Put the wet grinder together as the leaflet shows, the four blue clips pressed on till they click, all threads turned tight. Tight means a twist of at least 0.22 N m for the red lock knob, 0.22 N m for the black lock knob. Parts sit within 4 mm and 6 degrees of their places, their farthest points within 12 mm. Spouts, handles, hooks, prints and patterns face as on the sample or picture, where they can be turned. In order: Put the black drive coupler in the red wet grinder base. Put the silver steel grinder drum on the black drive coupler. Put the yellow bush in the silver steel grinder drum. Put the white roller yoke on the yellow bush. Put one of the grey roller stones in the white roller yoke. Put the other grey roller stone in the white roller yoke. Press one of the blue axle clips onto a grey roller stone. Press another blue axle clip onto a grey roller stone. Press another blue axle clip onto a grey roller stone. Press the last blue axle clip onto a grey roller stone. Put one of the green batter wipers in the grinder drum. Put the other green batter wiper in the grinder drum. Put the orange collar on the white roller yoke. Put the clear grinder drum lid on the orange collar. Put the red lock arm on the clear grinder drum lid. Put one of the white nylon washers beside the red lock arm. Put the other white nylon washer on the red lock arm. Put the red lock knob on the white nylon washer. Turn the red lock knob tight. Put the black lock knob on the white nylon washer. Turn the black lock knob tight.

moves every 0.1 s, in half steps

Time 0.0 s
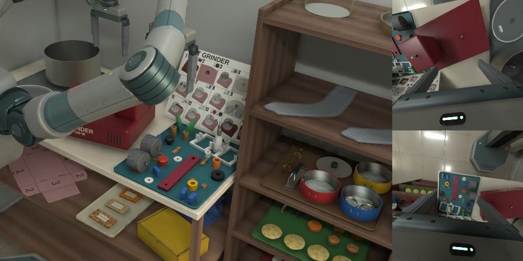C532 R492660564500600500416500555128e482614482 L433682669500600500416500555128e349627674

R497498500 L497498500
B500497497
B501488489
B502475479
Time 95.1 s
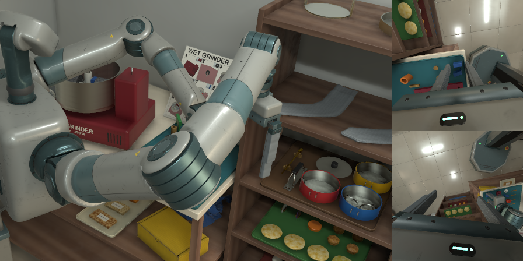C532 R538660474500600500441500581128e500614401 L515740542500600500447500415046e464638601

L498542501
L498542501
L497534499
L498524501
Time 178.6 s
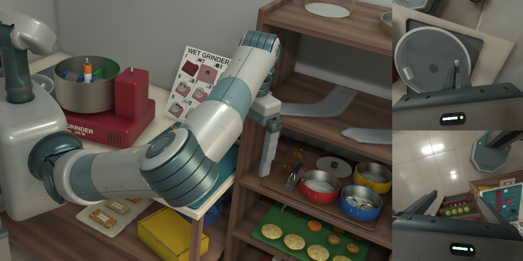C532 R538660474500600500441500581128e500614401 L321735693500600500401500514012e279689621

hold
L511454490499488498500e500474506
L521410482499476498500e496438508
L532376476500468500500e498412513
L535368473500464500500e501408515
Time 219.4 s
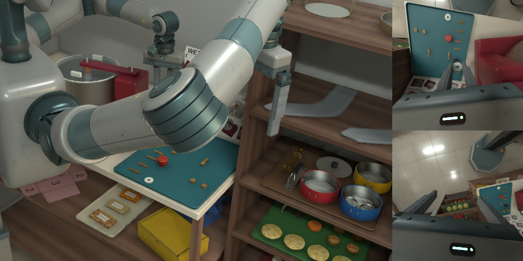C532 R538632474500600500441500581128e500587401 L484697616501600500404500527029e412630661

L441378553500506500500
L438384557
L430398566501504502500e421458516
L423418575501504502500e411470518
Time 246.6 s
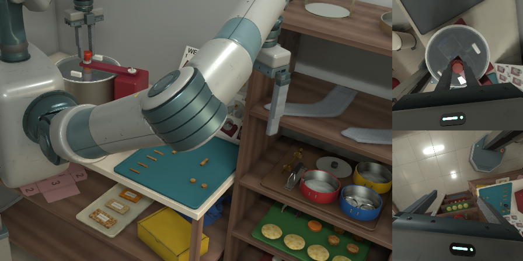C532 R538632474500600500441500581128e500587401 L414682655500600500575500566034e330629663

L499516496500536500500
L499518496500574500500e500500500
L499518498498606501500
L499518498498630501500
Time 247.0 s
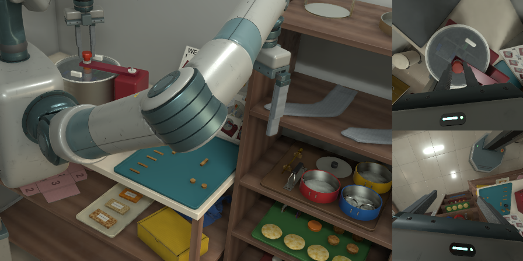C532 R538632474500600500441500581128e500587401 L414682655500600501595500530034e330628663

L497518499498640501500
L497518499498642501500
L497518499498644501500e498508501
L497518499500644500500e496506499
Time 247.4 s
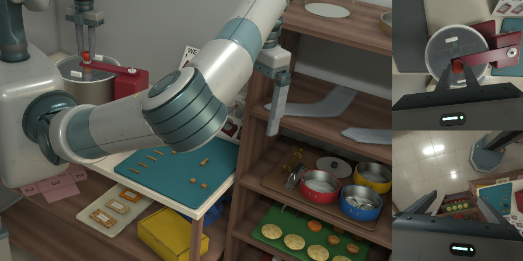C532 R538632474500600500441500581128e500587401 L414682655500600500588501452034e331629663

L497518499499644498500e497508499
L497518499499644498500e497508499
L497518499497644499500
L497518497498644501500
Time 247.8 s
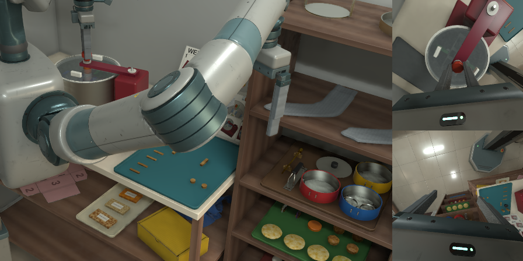C532 R538632474500600500441500581128e500587401 L414682655500600501525501403034e331629663

L497518497498644501500
L497518497498644501500
L497518499498644501500e498508501
L497518499498644501500e500504500
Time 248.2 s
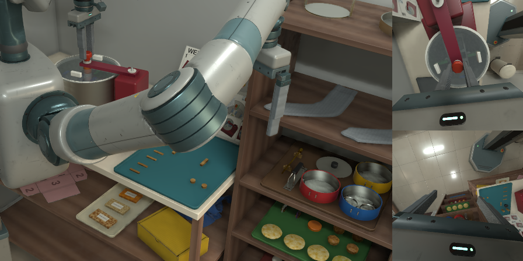C532 R538632474500600500441500581128e500587401 L414682655500600501447501415034e331630664

L497518499498644501500e500504500
L497518499498644501500e498506501
L497518499500644500500
L497518499500644500500
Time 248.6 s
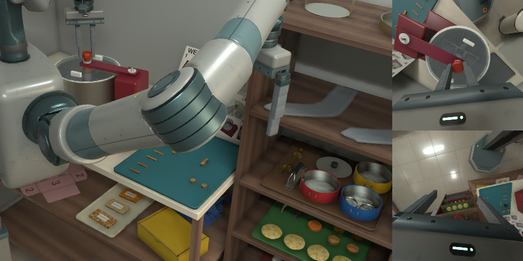C532 R538632474500600500441500581128e500587401 L414682655500600500402500481034e331630664

L497518499500644500500
L497518499500644500500
L497518499500644500500e496506499
L497518499500644500500
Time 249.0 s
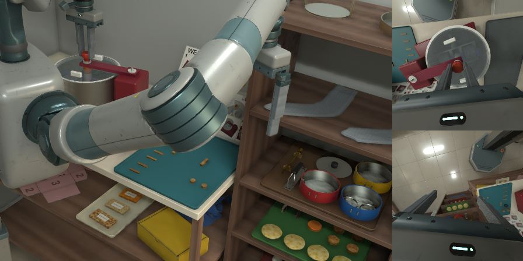C532 R538632474500600500441500581128e500587401 L414682655500600501419500558033e331632664

L497516499498638501500
L499508498498614501500
L499500498498582501500
L499498498499548498500
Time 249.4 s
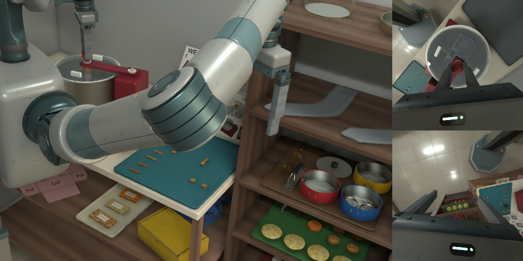C532 R538632474500600500441500581128e500587401 L414682655500600500467500594033e331632664

hold
hold
L499498496500502500500
hold
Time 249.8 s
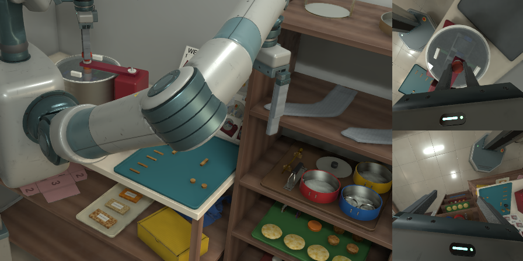C532 R538632474500600500441500581128e500587401 L414682655500600500473500596033e331632664

hold
L499498496500500500514
hold
hold
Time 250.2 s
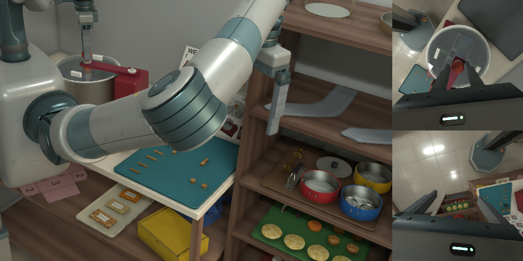C532 R538632474500600500441500581128e500587401 L414682655500600500473500596047e331632664

hold
L498498501500478500500
L498500501500436500500e500496500
L497500499500396500500
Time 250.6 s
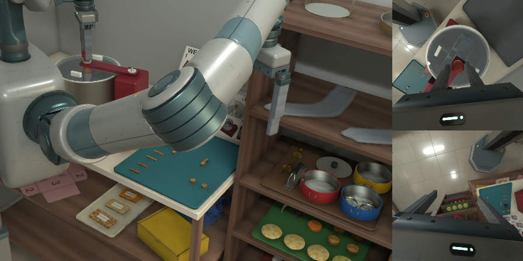C532 R538632474500600500441500581128e500587401 L414682655500600500455500589047e331632664

L499500498499372498500
L499498498499366498500e499494498
L499498498500364500500
L497498499500362500500
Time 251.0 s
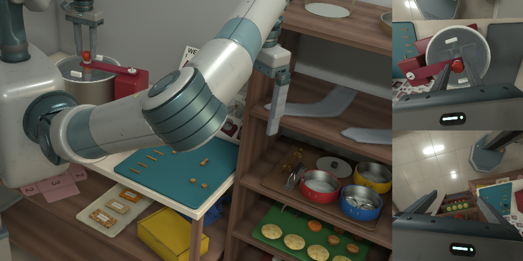C532 R538632474500600500441500581128e500587401 L414682655500600500409500543047e331631664

L499498498500362500500
L497498499500362500500e497492499
L497498499500364500500
L497498499500364500500
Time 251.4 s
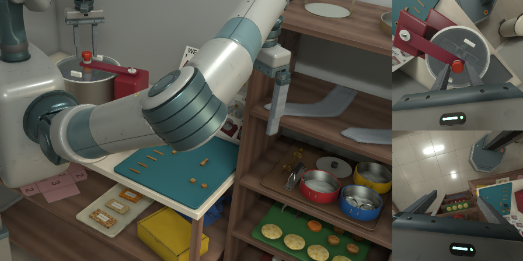C532 R538632474500600500441500581128e500587401 L414682655500600500410500457047e331630663

L499500498500364500500
L499500498500362500500
L499498498500362500500e500496500
L497498499500362500500
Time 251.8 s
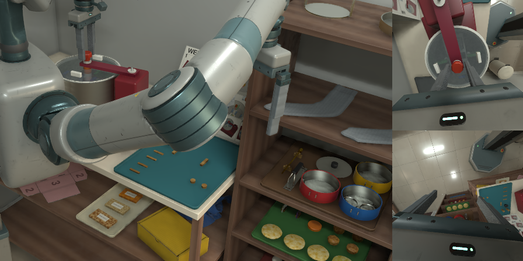C532 R538632474500600500441500581128e500587401 L414682655500600500467500406047e331630664

L497498499500364500500
L497498499502364499500e499492498
L497500499500362500500
L499498498500362500500
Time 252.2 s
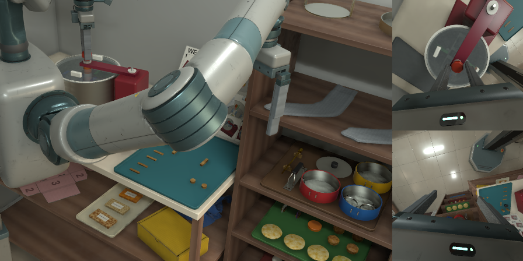C532 R538632474500600500441500581128e500587401 L414682655500600500543500410047e330629663

L499498498500362500500
L499498498500364500500
L497500499500364500500e499492498
L497500499500364500500
